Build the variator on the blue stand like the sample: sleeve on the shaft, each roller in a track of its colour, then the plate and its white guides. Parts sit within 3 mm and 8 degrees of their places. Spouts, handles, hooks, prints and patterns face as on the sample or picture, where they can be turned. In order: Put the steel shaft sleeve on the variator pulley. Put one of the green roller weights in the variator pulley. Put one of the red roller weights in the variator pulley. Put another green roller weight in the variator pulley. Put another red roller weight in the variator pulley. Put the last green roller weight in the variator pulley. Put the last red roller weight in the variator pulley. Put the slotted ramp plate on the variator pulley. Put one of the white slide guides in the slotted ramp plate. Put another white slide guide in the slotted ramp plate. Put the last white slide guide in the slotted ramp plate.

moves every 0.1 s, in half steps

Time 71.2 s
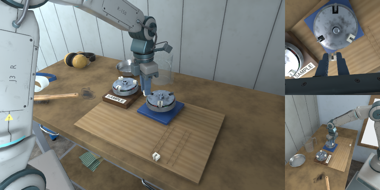C535 R501601400500600499542499409017e451502339

R597490528501506498500
R592506528500506500500
R573518522500506500500
R548520514e525528528
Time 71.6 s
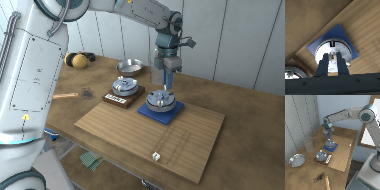C535 R520601405500600499538499408017e462510348

R522512506
R505504503
hold
hold
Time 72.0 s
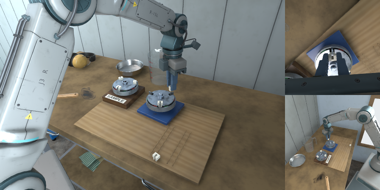C535 R523603406500600500538499407017e463512350

R497506501
R497510501
R498514499
R500516500
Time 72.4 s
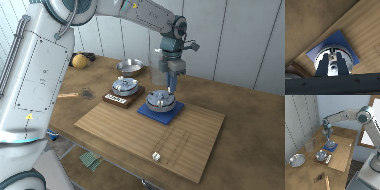C535 R522605406500600499538499407017e463512350

R500516500
R500514500
R500512500
R500512500
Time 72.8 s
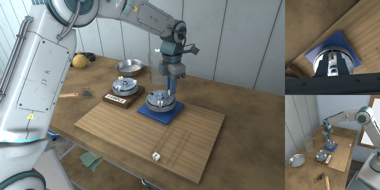C535 R523608406500600499538499407017e464513351

hold
hold
R500514500
R501522498
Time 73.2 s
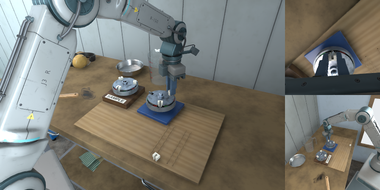C535 R522608406500600500538500407017e464513351

R501528498
R501534498
R502536501
R502536501
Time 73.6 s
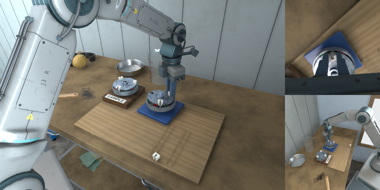C535 R522610406501600500538500407017e465514351

R502534501
R500528500
R500518500
R501508498500500500500
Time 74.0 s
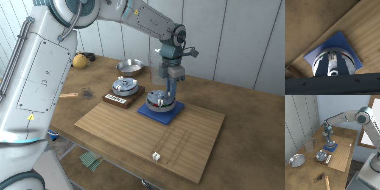C535 R522610406501600500538500407017e465514351

R501502498501500498500
R500496500
R500494500499500497500
hold
